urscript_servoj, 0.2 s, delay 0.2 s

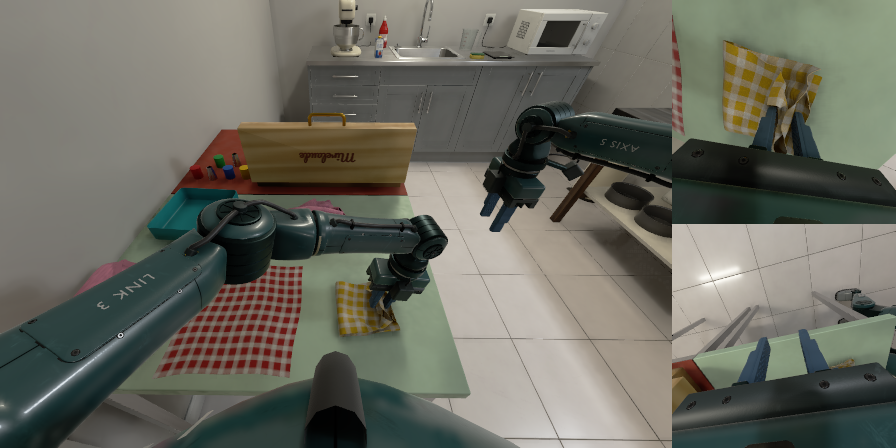R joints 98 51 -105 78 -83 83 -63, 534 -340 970, -1 1 -100, -100 1 1, 40. L joints 76 -17 -106 56 83 -87 80, 418 -99 826, -2 25 -97, 7 -97 -25, 22. Torso joints 417. Base. Head 0 43. Camera 112 0 1350, 73 0 -68, 0 -100 0
servoj([1.7066, 0.8817, -1.8283, 1.3600, -1.4410, 1.4461, -1.1025]) # right
rq_move(163) # right
servoj([1.3318, -0.2951, -1.8517, 0.9758, 1.4536, -1.5220, 1.3982]) # left
rq_move(204) # left
set_torso([0.417])
set_base([0.000, 0.000, 0.0000])
set_head([-0.0013, 0.7517])

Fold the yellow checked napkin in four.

servoj([1.7077, 0.8816, -1.8278, 1.3604, -1.4408, 1.4476, -1.1020]) # right
servoj([1.3534, -0.2798, -1.8357, 1.0077, 1.4823, -1.4251, 1.4052]) # left
rq_move(194) # left
set_base([0.000, 0.000, -0.0001])
